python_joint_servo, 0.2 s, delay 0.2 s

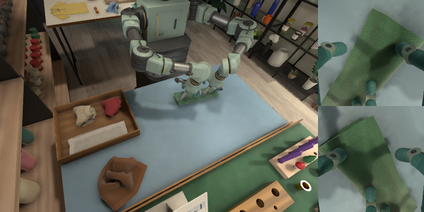R joints 92 15 -99 83 -106 105 99, 480 -35 48, -25 2 -97, -40 91 13, 79, tips 0 -48 147, 41 24 146, -41 24 146. L joints 95 22 -105 84 -105 105 80, 495 110 48, -26 2 -97, 57 81 -13, 79, tips 0 48 147, 41 -24 147, -41 -24 147. Torso joints 286. Base. Camera 942 -475 742, -52 29 -81, 42 91 6
right.servo_j([1.602, 0.265, -1.725, 1.446, -1.853, 1.824, 1.721])
right.gripper.move(0.079)
right.move_thumb(0.000, -0.048, 0.147)
right.move_index(0.041, 0.024, 0.146)
right.move_middle(-0.041, 0.024, 0.146)
left.servo_j([1.660, 0.384, -1.826, 1.459, -1.826, 1.826, 1.396])
left.gripper.move(0.079)
left.move_thumb(0.000, 0.048, 0.147)
left.move_index(0.041, -0.024, 0.147)
left.move_middle(-0.041, -0.024, 0.147)
torso.move(0.286)
base.move(0.000, 0.000, 0.000)

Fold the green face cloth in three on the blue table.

right.servo_j([1.588, 0.256, -1.734, 1.409, -1.857, 1.815, 1.696])
right.gripper.move(0.080)
right.move_thumb(0.000, -0.048, 0.146)
right.move_index(0.042, 0.024, 0.146)
right.move_middle(-0.042, 0.024, 0.146)
left.servo_j([1.644, 0.367, -1.833, 1.418, -1.830, 1.816, 1.376])
left.gripper.move(0.080)
